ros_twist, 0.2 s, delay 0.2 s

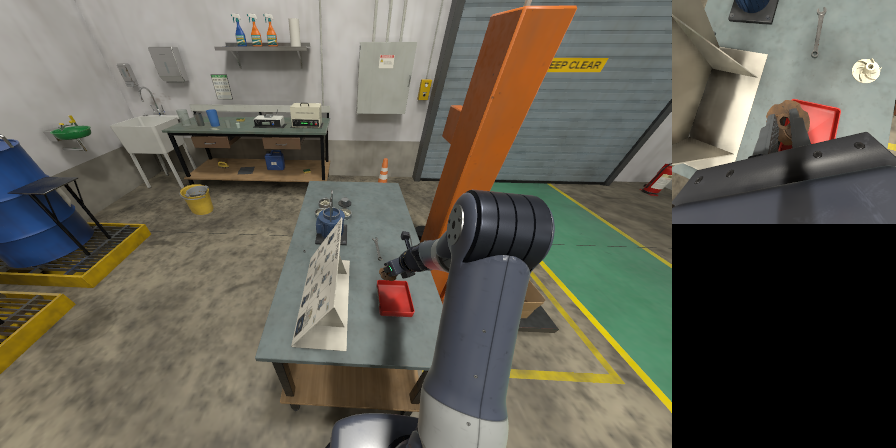R 591 4 947, 49 29 -82, 50 -87 -1, 19. Base. Camera 28 160 1580, 79 6 -61, 8 -100 0

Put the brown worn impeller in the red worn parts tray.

twist: {linear: {x: -0.011, y: -0.066, z: -0.127}, angular: {x: 0.00, y: 0.00, z: 0.00}}
gripper: {position: 0.000}
cmd_vel: {linear: {x: 0.000, y: 0.000}, angular: {z: 0.00}}
